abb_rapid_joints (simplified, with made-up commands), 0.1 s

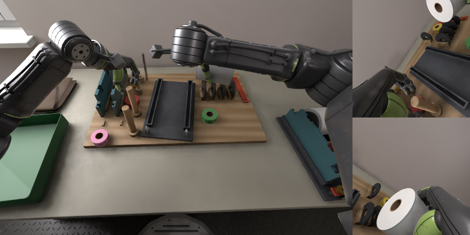R joints 90 20 -84 101 32 -115 79, 552 -118 229, 21 -39 -89, 89 -29 34, 84, tips 15 -2 124, 21 97 126, 4 97 125, -13 98 122, -28 94 107. L joints 62 41 -47 105 60 -83 21, 531 159 168, 0 0 -100, -88 47 0, 40, tips 15 -19 124, 24 -74 125, 6 -74 125, -10 -40 67, -21 -39 60. Torso joints 343. Base. Head 0 52. Camera 99 1 545, 62 0 -79, 0 -100 0
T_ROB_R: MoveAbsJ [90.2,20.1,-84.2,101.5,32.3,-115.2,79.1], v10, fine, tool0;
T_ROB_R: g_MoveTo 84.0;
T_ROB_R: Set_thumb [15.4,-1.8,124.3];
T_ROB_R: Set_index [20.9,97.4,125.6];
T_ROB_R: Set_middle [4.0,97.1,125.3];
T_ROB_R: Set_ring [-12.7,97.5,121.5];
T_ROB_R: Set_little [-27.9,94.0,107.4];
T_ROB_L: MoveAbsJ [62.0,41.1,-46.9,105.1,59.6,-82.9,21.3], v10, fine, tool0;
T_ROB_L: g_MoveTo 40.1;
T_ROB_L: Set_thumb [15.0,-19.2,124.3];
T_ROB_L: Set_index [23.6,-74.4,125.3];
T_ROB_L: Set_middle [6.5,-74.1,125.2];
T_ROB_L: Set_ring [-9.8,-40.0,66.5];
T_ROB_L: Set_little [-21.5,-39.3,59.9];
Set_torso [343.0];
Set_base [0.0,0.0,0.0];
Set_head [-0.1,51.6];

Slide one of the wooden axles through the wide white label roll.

T_ROB_R: MoveAbsJ [90.3,20.1,-84.1,101.5,32.4,-115.4,78.9], v20, fine, tool0;
T_ROB_R: g_MoveTo 69.2;
T_ROB_R: Set_thumb [14.8,33.3,122.3];
T_ROB_R: Set_index [20.0,81.8,127.3];
T_ROB_R: Set_middle [4.0,86.6,125.1];
T_ROB_R: Set_ring [-12.4,90.8,122.3];
T_ROB_R: Set_little [-28.1,94.9,107.6];
T_ROB_L: MoveAbsJ [60.6,41.3,-47.3,105.3,58.6,-81.5,21.2], v80, fine, tool0;
T_ROB_L: Set_thumb [15.1,-19.6,124.5];
T_ROB_L: Set_index [23.6,-74.6,125.3];
T_ROB_L: Set_ring [-10.0,-40.0,65.8];
T_ROB_L: Set_little [-20.6,-39.1,59.4];
